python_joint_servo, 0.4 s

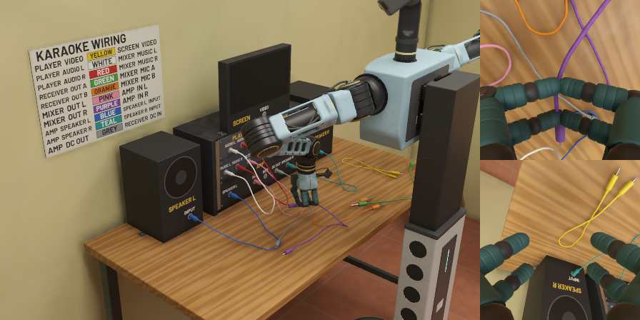R joints 61 120 -92 119 102 -45 -129, 291 -486 191, 26 15 -95, -50 87 0, 57, tips 19 -37 119, 19 37 119, -19 37 119, -19 -37 119. L joints 66 60 -114 135 47 -70 54, 258 185 82, 1 0 -100, -85 53 0, 0, tips 19 6 108, 19 -6 108, -19 -7 107, -19 7 108. Torso joints 814. Base. Camera -711 1559 1015, 61 -67 -41, -74 -67 -1
right.servo_j([1.069, 2.097, -1.603, 2.085, 1.784, -0.786, -2.247])
right.gripper.move(0.057)
right.move_thumb(0.019, -0.037, 0.119)
right.move_index(0.019, 0.037, 0.119)
right.move_middle(-0.019, 0.037, 0.119)
right.move_ring(-0.019, -0.037, 0.119)
left.servo_j([1.156, 1.045, -1.992, 2.348, 0.824, -1.215, 0.939])
left.gripper.move(0.000)
left.move_thumb(0.019, 0.006, 0.108)
left.move_index(0.019, -0.006, 0.108)
left.move_middle(-0.019, -0.007, 0.107)
left.move_ring(-0.019, 0.007, 0.108)
torso.move(0.814)
base.move(0.000, 0.000, 0.000)

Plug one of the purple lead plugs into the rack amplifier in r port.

right.servo_j([1.070, 2.099, -1.604, 2.085, 1.787, -0.787, -2.250])
right.move_index(0.019, 0.036, 0.118)
left.servo_j([1.298, 0.628, -1.907, 1.990, 1.097, -1.233, 0.256])
left.move_thumb(0.019, -0.006, 0.098)
left.move_index(0.019, 0.012, 0.092)
left.move_middle(-0.019, 0.009, 0.093)
left.move_ring(-0.019, -0.009, 0.094)
